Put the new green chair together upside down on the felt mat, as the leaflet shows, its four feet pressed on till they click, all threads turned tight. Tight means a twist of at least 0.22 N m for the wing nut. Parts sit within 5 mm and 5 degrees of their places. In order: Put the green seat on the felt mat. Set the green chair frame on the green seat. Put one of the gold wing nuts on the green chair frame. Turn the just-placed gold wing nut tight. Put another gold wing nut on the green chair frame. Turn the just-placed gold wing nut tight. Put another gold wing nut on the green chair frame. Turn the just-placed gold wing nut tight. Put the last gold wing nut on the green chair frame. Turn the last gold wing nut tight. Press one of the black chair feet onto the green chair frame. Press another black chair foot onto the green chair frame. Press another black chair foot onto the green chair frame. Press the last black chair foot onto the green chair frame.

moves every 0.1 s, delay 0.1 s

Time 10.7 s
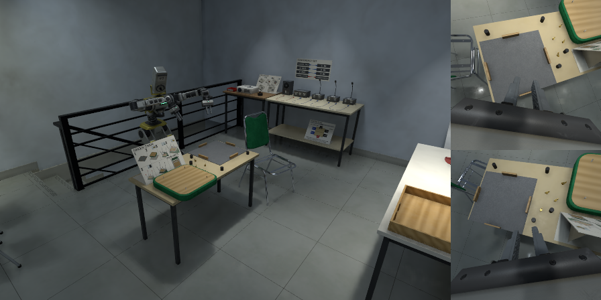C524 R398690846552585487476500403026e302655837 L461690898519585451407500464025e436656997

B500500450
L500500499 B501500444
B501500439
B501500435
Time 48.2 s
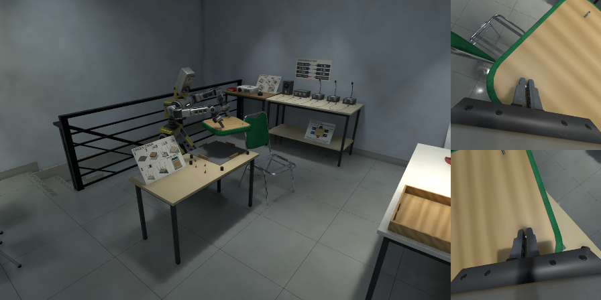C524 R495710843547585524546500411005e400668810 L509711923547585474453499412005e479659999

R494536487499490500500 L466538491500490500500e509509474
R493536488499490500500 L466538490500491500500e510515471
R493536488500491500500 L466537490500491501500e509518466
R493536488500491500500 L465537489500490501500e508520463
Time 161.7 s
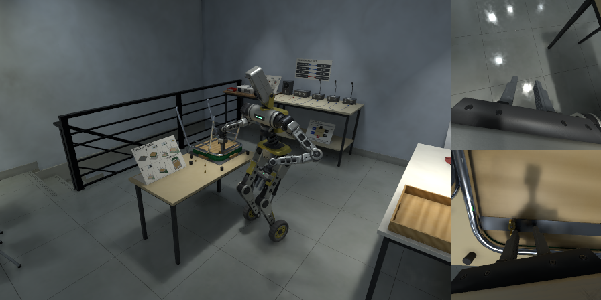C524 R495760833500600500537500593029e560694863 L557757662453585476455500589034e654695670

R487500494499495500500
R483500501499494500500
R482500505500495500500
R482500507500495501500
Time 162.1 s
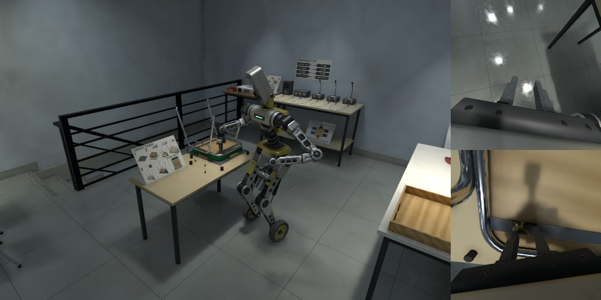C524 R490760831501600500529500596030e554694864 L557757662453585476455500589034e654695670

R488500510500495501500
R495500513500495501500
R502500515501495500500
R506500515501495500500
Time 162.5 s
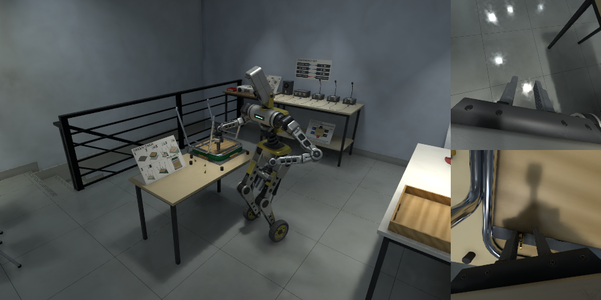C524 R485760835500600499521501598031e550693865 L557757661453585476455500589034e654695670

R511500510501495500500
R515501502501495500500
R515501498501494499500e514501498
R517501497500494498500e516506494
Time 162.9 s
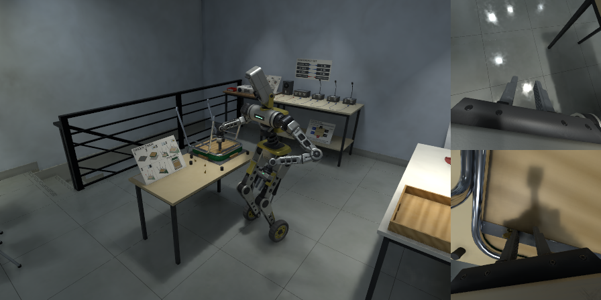C524 R489760838499600500514500599030e554690867 L557757662453585476455500589034e654695670

R511500493500495500500
R504500489500495500500
R499500486500494499500
R496500485500494500500
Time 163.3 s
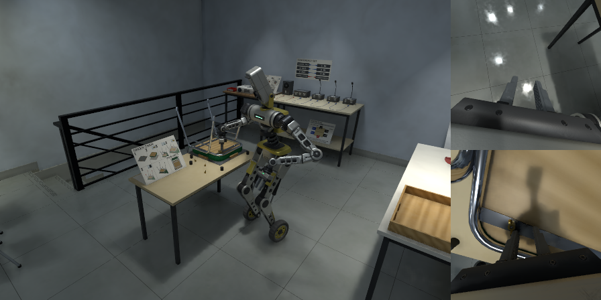C524 R493760835500600500505500600029e558692865 L557757662453585476455500589034e654696670

R497500489
hold
R499500500499500500500
hold
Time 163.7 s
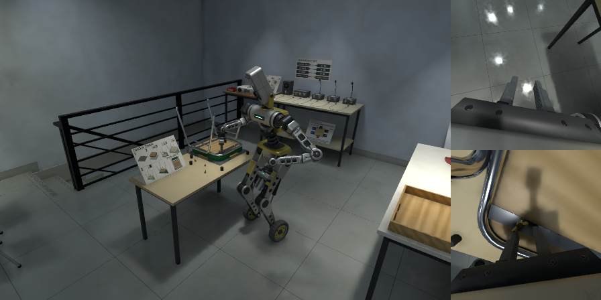C524 R492760832500600500501500600030e555693865 L557757662453585476455500589034e654696670

hold
R492500500500498500500
R487500499500496500500
R489503497
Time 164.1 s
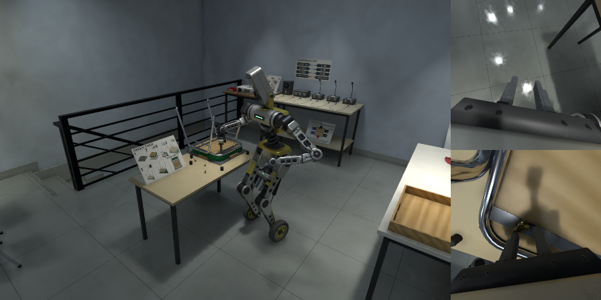C524 R491760832501600500499500600030e554693865 L557757662453585476455500589034e654695670

R495506494
hold
R500501499
hold
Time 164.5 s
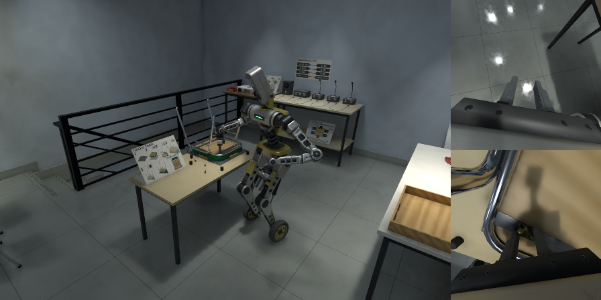C524 R489762830500600500497500600030e551694865 L557757662453585476455500589034e654696670

R500501500500499500470
hold
R501500500500500500500
hold
R501500500500513500500
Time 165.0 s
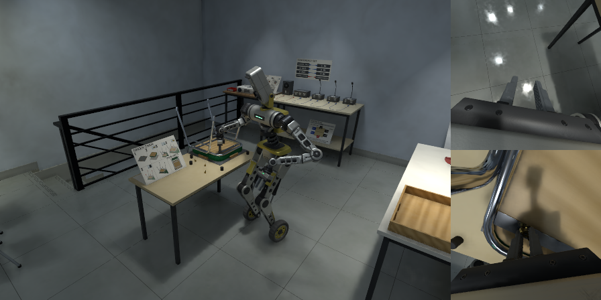C524 R488762830500600500497500600013e551694865 L557757662453585476455500589034e654696670

R501500500500534500500
R501500500500549500500
R501500500500553500500
R501500500500550500500
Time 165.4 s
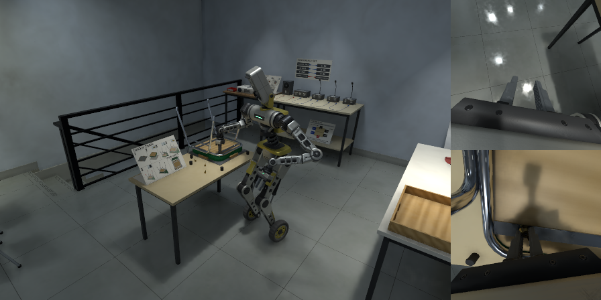C524 R488762830500600500549500587013e556703857 L557757662453585476455500589034e654696670

R501500500500544499500
R501500500500539499500e504511487
R501500501500538500500e502504495
R501500501500530500500e500500500
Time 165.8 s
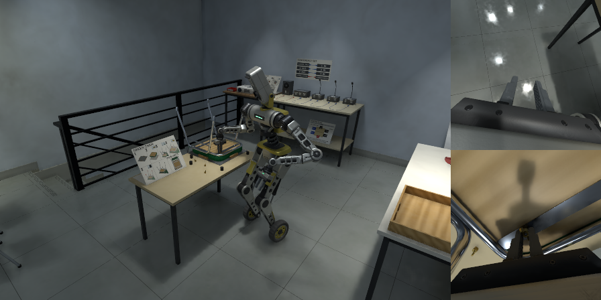C524 R488762830500600500589500546013e558708851 L557757662453585476455500589034e654695670

R501500501500515499500
hold
hold
R501500501500500500500
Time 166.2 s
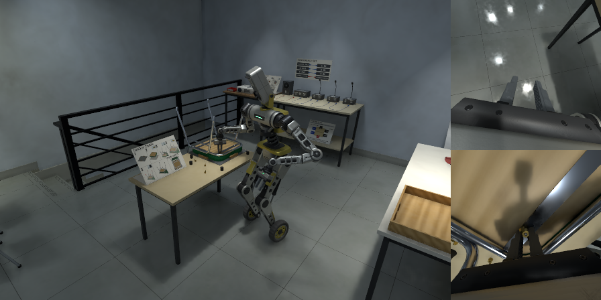C524 R488762830500600500598500522013e558708851 L557757662453585476455500589034e654696670

R501500501500498500521
hold
R500500500500499500500
hold
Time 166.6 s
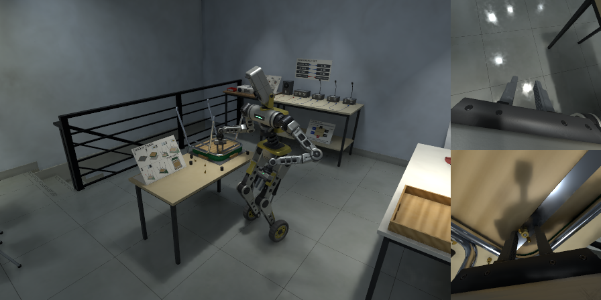C524 R489762830500600500597500523034e558708851 L557757662453585476455500589034e654696670

R500498500
R500488500
R501479498500498500500e496489513
R509479490499491500500e498482519
R517485481498483500500e504484514
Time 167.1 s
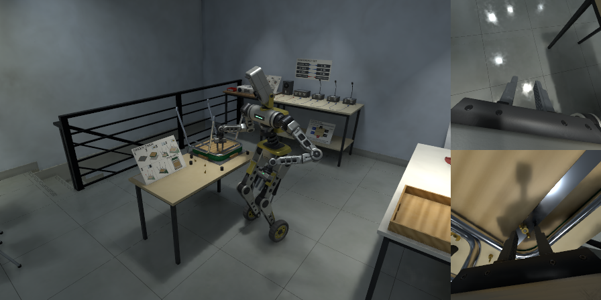C524 R489757830500600500597500525034e557706854 L557757662453585476455500589034e654696670

R520497471498477500500
R519507462498472500500
R514510456498471500500
R509510453499471500500
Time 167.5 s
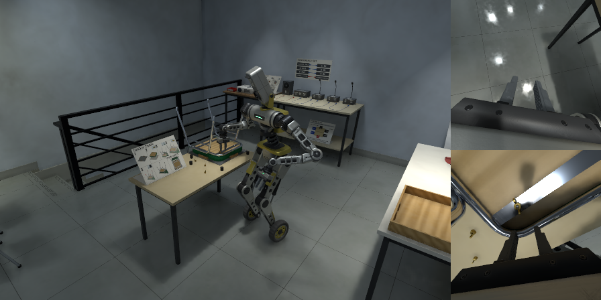C524 R498755815500600497580502560034e556702858 L557757662453585476455500589034e654696670

R503508451499470500500
R498506451500470500500
R493504454500471500500
R488500456500471500500e447508481
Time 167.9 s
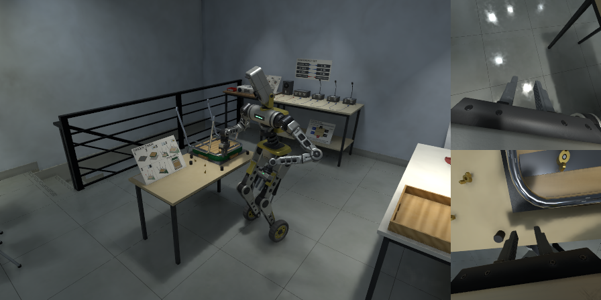C524 R499759796501600497550502587034e542706855 L557757662453585476455500589034e654696670

R484497461501471501500e446503480
R481494467501472501500e450497480
R483493477500477501500e463495485
R486493486500484501500
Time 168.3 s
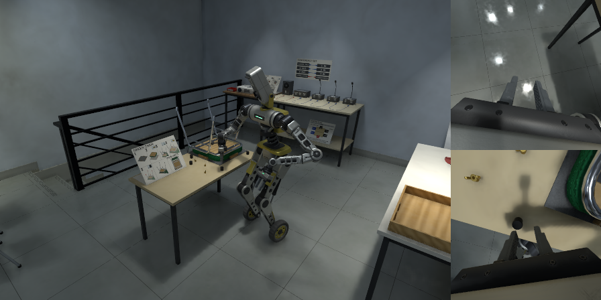C524 R493758779501600500507500600034e520708845 L557757662453585476455500589034e654695670

R493496493500491500500
hold
hold
hold
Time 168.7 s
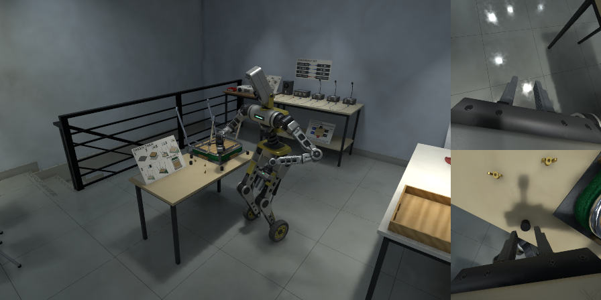C524 R489756775500600500491500600034e513707842 L557757662453585476455500589034e654696670

Re508506497
Re516513493
Re519516490
Re515513491
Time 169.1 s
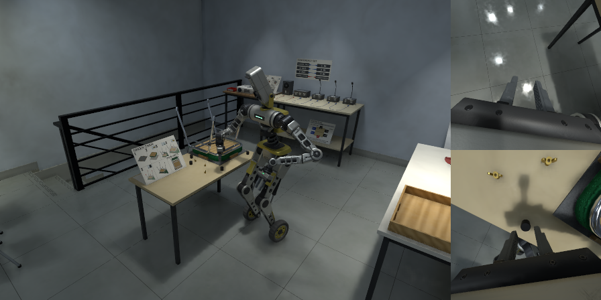C524 R489756775500600500491500600034e517710841 L557757662453585476455500589034e654695670

hold
hold
hold
B500500504
B500500514
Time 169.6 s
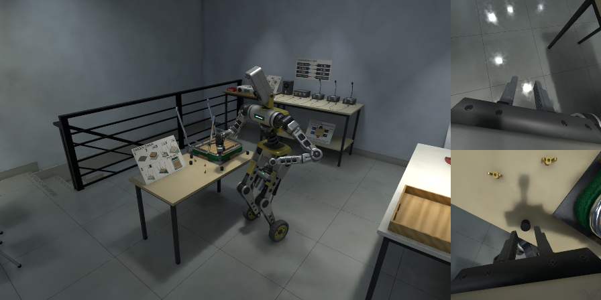C524 R489756775500600500491500600034e521713839 L557757662453585476455500589034e654696670

B500500527
B500500539
R500500499 L501500500 B500500550
B500500559
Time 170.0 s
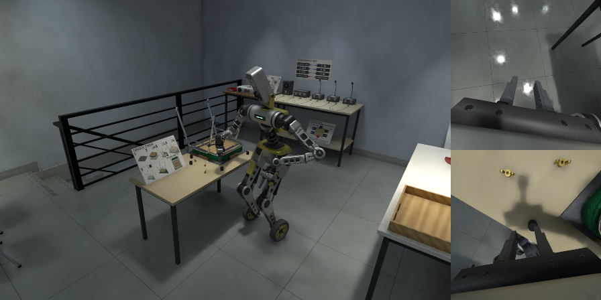C524 R489756767500600500484500599034e515713833 L565757660455585473448500585034e661696675

B500500566
B500500571
B500500573
R500500499 B500500574
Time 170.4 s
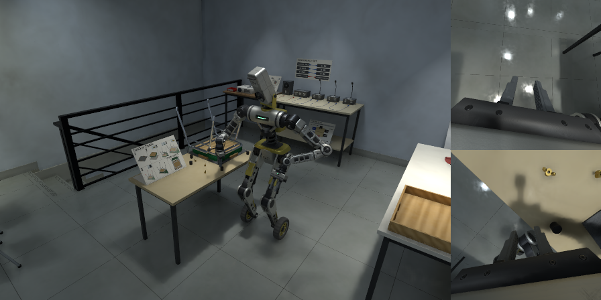C524 R490756747500600500464500593034e503713817 L587757657461585464432500573034e677695691

L501500500 B500500572
R500500500 B500500569
L500500500 B500500563
B500500554
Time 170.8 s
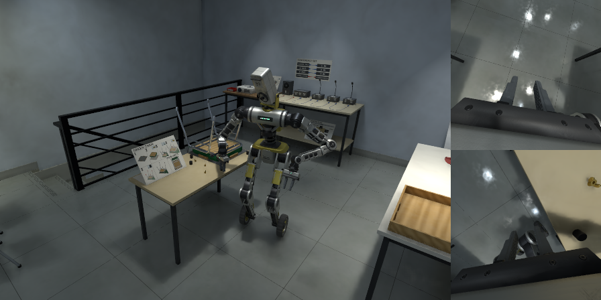C524 R496756726500600500444500583034e493714797 L611757660470585457417500556034e691695713

L499500500 B500500544
B500500533
R499500501 B500500522
hold
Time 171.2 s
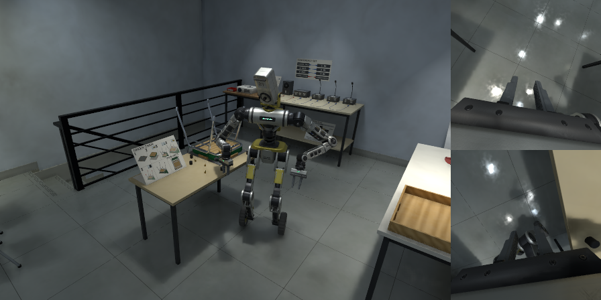C524 R503756713500600500433500574034e490714783 L625757664477585453410500544034e698695729

L499500499
hold
hold
hold
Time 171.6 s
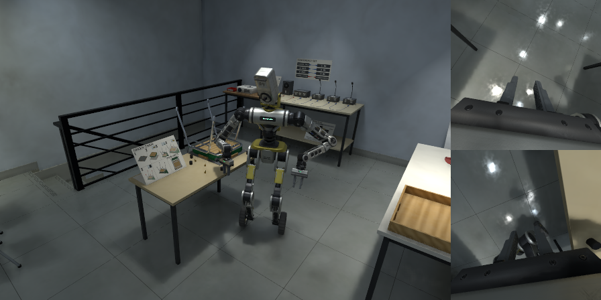C524 R503756712500600500432500573034e489713782 L627757664477585452410500543034e698696730

R495492495498500499500e491494498
R488483490496501498500e480486495
R482470484493501496500e471477494
R478459479491500495500e473477495
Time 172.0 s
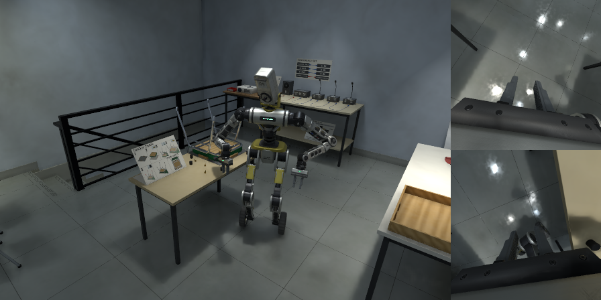C524 R501752710501600497433503574034e485710781 L627757664477585452410500543034e698696730

R476450479488498494500e481481498
R478446481485495493500e486485502
R481443484482492494500e489487505
R483441487480490495500e492489507
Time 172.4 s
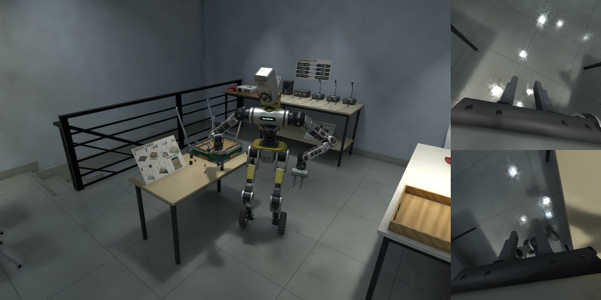C524 R491731701511597479431522569034e475702780 L627757664477585452410500543034e698696730

R486439492478488497500e497493510
R489439498475486499500e503500510
R491442504473484501500e509507509
R493446508473483503500e512512506
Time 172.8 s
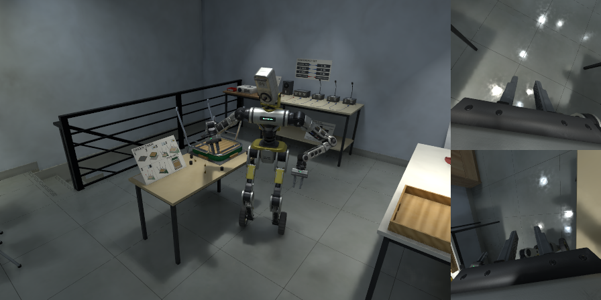C524 R485704697522584451422546544034e474699784 L627757664477585452410500543034e698696730

R495451511472484507500e515515502
R496457515472485509500e517518500
R497463518472486511500e520520498
R497468519472488514500e521520495
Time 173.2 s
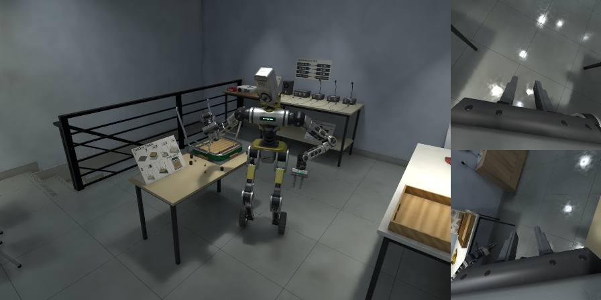C524 R482679703532557424411546497034e482707785 L627757664477585452410500543034e698696730

R496474520473491516500e524521493
R495479522473493517500
R492486523474496519500
R488494523476500520500
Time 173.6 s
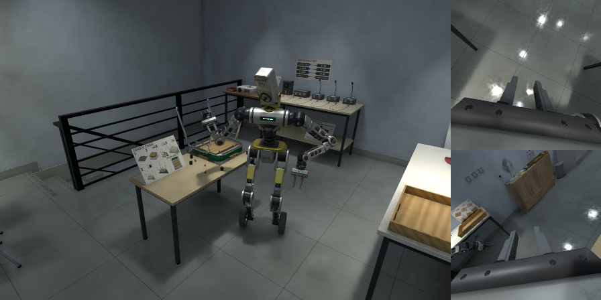C524 R480668713532529410405516472034e493716782 L627757664478585452410500543034e698696730

R480507523480506521500e537518503
R472521523485512521500e541517507
R466536522495515516500
R464548518504516511500
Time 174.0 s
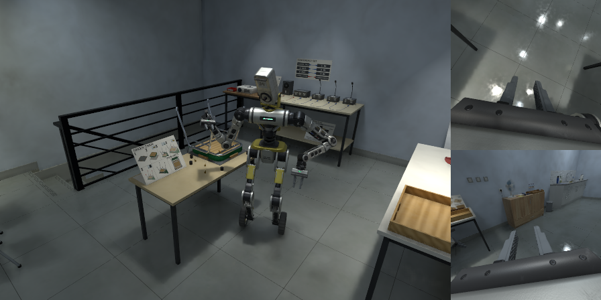C524 R472671722517512402404482481034e506722782 L627757664477585452410500543034e698696730

R467554517511515506500
R471557519515513502500
R476559521518511499500
R480561522520510497500e513498514
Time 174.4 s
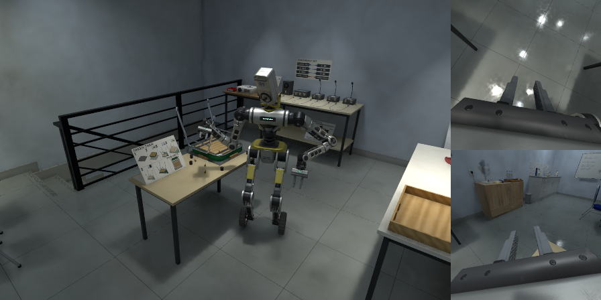C524 R457694730494525403404472499034e517724786 L627757664477585452409500543034e698696730

R485561525522508496500e511497514
R489560529523507495500e509496517
R493558533524507494500e508495519
R496557536524506494500e507494519
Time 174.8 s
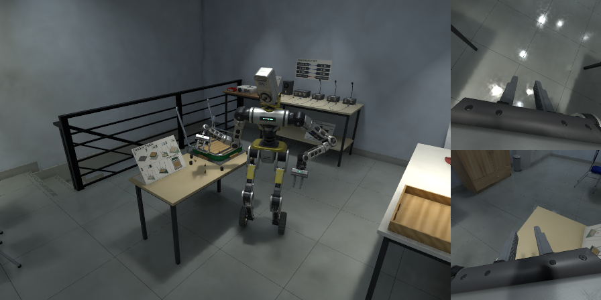C524 R450721741484555418403477503034e522723793 L627757664478585452410500543034e698696730

R500554539524505493500e506492519
R503552543525504492500e504492518
R506548547526504492500e503491518
R509544550526503492500e503491518
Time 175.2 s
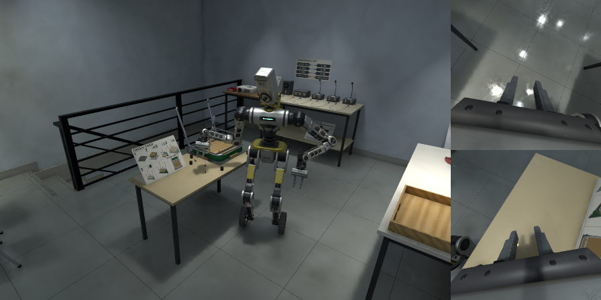C524 R449745759486583445401486504034e525720801 L627757664478585452410500543034e698696730

R511539553527503492500e502490518
R512534552526502493500e501490516
R511524543521501494500
R508514531515501496500e498490514
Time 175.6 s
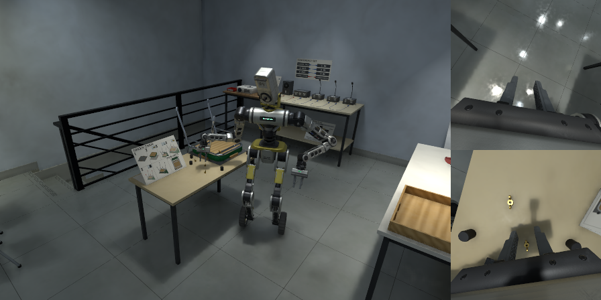C524 R454763782495598483400496504034e526715809 L627757664477585452410500543034e698695730

R505507519509501498500e497491514
R503504511505500498500e497493510
R501502505502500499500e498496505
hold
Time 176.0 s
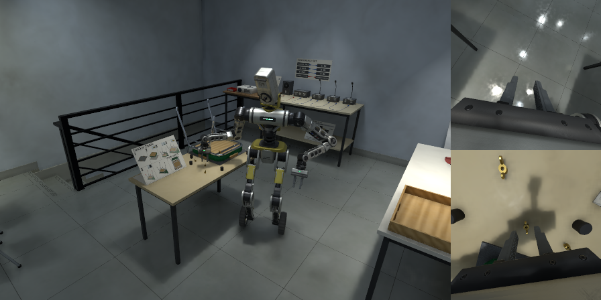C524 R456768792500600499400500505034e525712815 L627757664478585452409500543034e698696730

hold
hold
Re503507490
Re505515480
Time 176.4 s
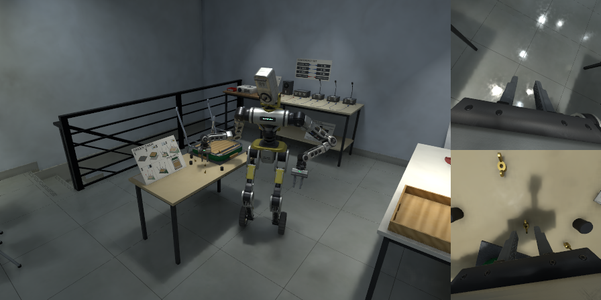C524 R456768792500600499400500505034e525712813 L627757664478585452409500543034e698696730

Re505517476
Re504515476
R501500500501500500500e503509483
Re501504493
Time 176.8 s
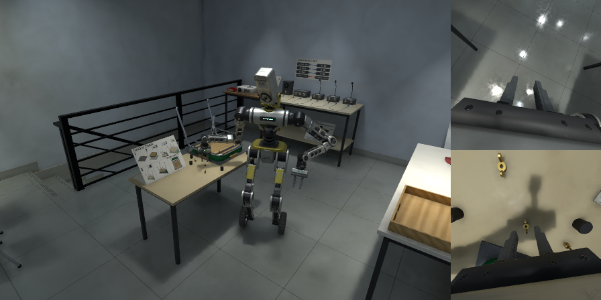C524 R456768792500600499400500505034e527718805 L627757664478585452409500543034e698696730

hold
hold
R500502500500501500500
R500509501500504500500e500498503
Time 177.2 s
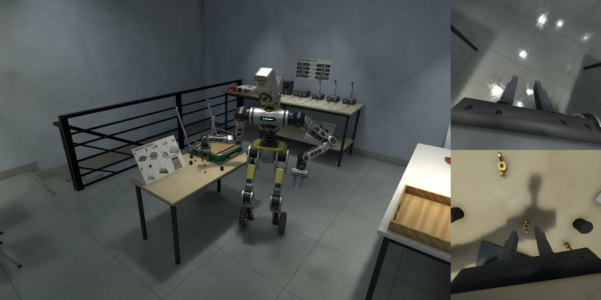C524 R456768792500600500400500505034e527719804 L627757664478585452409500543034e698696730

R499515501500508500500e499496506
R499517501500507500500e498495508
R500516501500504500500e498495508
R500514501500502500500e499496507
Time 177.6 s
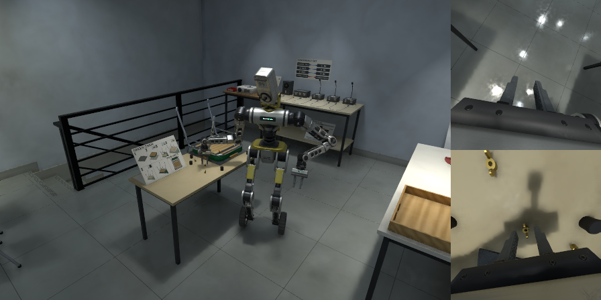C524 R456774793500600500401500514034e527717806 L627757664478585452410500543034e698695730

R500512500e499497505
hold
R500502500
R500500500
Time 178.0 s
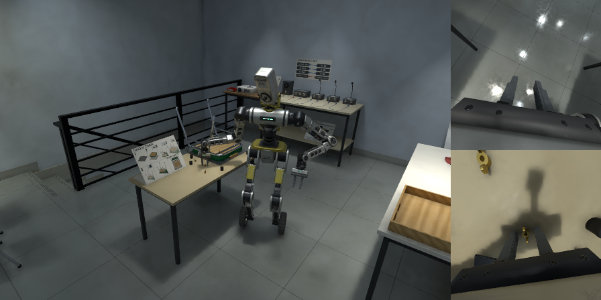C524 R456778793500600500401500515034e526716808 L627757664477585452410500543034e698696730

R500500500500500500466
hold
hold
hold
hold
